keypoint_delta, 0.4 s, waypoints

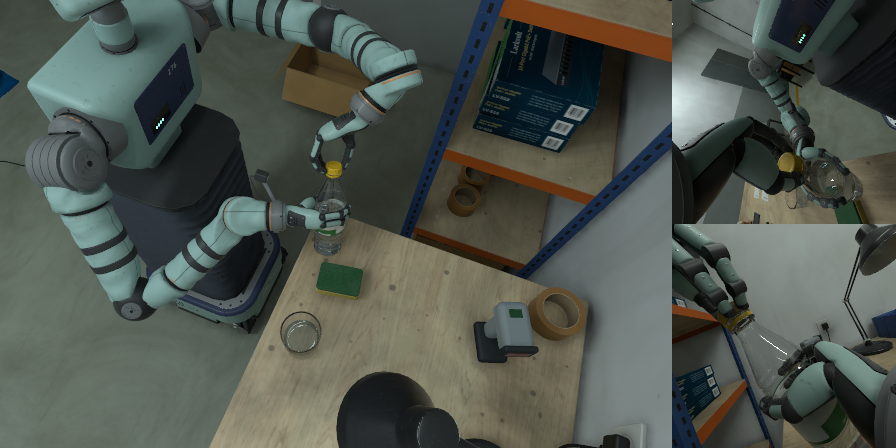R 34 793 476, 79 24 57, 62 -29 -73, 31, tips 17 14 103, 17 62 104, 0 54 107. L 15 695 500, -2 93 -36, 97 10 21, 24, tips 12 -19 105, 17 -55 105, 3 -57 105. Camera 954, 3 88 47, 100 -3 0

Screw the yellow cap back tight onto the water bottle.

R500498500509498490491507511t505539487i501482496m504480491 L500501500485498497513501503t503483496i499509497m500504499
